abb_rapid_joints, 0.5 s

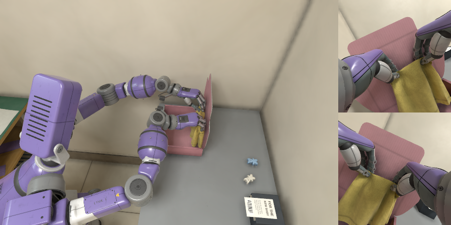R joints 128 3 -82 74 16 -80 88, 737 77 176, 62 3 -78, 77 -22 60, 0, tips 18 45 122, 23 61 127, 5 57 125, -13 51 122. L joints 119 41 -63 65 100 -35 -16, 774 167 177, 44 -44 -78, -72 35 -60, 0, tips 19 -44 123, 21 -58 127, 6 -56 126, -12 -49 122. Torso joints 246. Base. Camera 416 -528 1002, 19 64 -74, 96 -27 1
T_ROB_R: MoveAbsJ [128.1,3.1,-81.8,73.7,15.7,-79.7,88.2], vmax, fine, tool0;
T_ROB_R: g_MoveTo 0.0;
T_ROB_R: Set_thumb [18.0,45.4,121.9];
T_ROB_R: Set_index [22.8,60.8,126.6];
T_ROB_R: Set_middle [4.6,57.5,125.3];
T_ROB_R: Set_ring [-12.9,50.8,121.9];
T_ROB_L: MoveAbsJ [118.9,40.5,-63.1,65.2,100.3,-34.8,-15.8], vmax, fine, tool0;
T_ROB_L: g_MoveTo 0.0;
T_ROB_L: Set_thumb [18.7,-43.7,122.8];
T_ROB_L: Set_index [21.1,-58.3,126.9];
T_ROB_L: Set_middle [6.0,-55.8,126.3];
T_ROB_L: Set_ring [-12.1,-48.5,121.6];
Set_torso [245.6];
Set_base [0.0,0.0,0.0];

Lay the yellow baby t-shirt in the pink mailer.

T_ROB_R: MoveAbsJ [126.7,3.2,-82.1,75.3,14.7,-80.8,89.3], vmax, fine, tool0;
T_ROB_R: Set_thumb [21.0,77.0,102.8];
T_ROB_R: Set_index [19.1,32.7,113.5];
T_ROB_R: Set_middle [5.0,44.5,118.9];
T_ROB_R: Set_ring [-12.8,50.7,121.9];
T_ROB_L: MoveAbsJ [117.2,42.1,-63.3,67.9,99.5,-33.8,-14.6], vmax, fine, tool0;
T_ROB_L: Set_thumb [20.7,-78.2,102.1];
T_ROB_L: Set_index [18.7,-29.8,112.6];
T_ROB_L: Set_middle [5.2,-41.7,119.1];
T_ROB_L: Set_ring [-12.1,-48.4,121.6];
Set_base [0.1,-0.1,0.0];
